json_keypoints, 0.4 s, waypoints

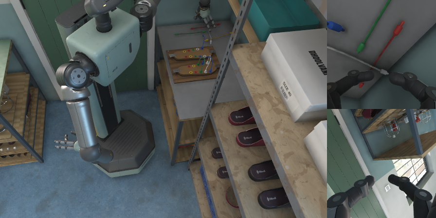R -78 -310 654, -99 9 -7, -11 -95 30, 22, tips 0 -21 145, 23 103 129, 0 19 147, -23 103 129. L 135 865 857, -5 28 -96, -96 24 13, 22, tips 0 21 129, 23 -102 129, 0 -19 131, -23 -103 129. Base. Camera 750 -612 2089, -28 46 -84, 82 57 4
{"right": {"points": [41.6, -321.3, 662.1, -75.3, -290.2, 647.3, -79.9, -330.1, 660.0], "thumb": [0.0, -20.7, 144.9], "index": [23.0, 102.9, 128.9], "middle": [0.0, 19.1, 146.5], "ring": [-23.0, 102.8, 129.1]}, "left": {"points": [141.8, 831.3, 971.6, 115.1, 869.7, 859.2, 155.3, 859.6, 853.9], "thumb": [0.0, 20.6, 128.7], "index": [23.0, -102.3, 129.4], "middle": [0.0, -18.9, 130.8], "ring": [-23.0, -102.5, 129.1]}, "base": [0.0, 0.0, 0.000]}

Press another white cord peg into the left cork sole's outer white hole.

{"right": {"points": [41.4, -321.4, 662.1, -75.4, -290.2, 647.3, -80.1, -330.1, 660.0], "thumb": [0.0, -20.8, 144.8], "index": [23.0, 102.9, 129.0], "middle": [0.0, 19.2, 146.5], "ring": [-23.0, 102.8, 129.2]}, "left": {"points": [154.4, 873.2, 946.5, 126.3, 911.4, 834.4, 166.0, 923.4, 836.2], "thumb": [0.0, 20.9, 128.9], "index": [23.0, -102.6, 129.1], "middle": [0.0, -19.3, 130.8], "ring": [-23.0, -102.7, 129.2]}}
